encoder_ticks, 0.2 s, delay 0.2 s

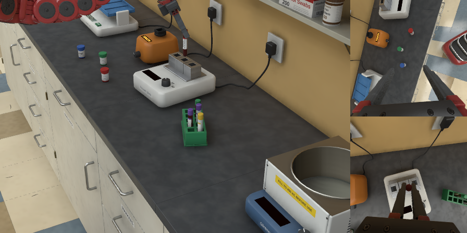R joints 11 23 23 13 11 -33 -165, 587 -634 219, 19 -37 -91, -88 -48 0, 13. L joints 25 22 -33 15 -8 -40 93, 636 -99 270, 12 -41 -91, -87 40 -29, 80. Torso joints 834. Camera -1100 -1074 929, 83 23 -51, 27 -96 -1
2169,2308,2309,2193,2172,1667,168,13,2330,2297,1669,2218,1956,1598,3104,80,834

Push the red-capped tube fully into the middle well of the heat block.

2166,2313,2294,2180,2144,1682,172,4,2330,2298,1669,2218,1957,1598,3105,80,834
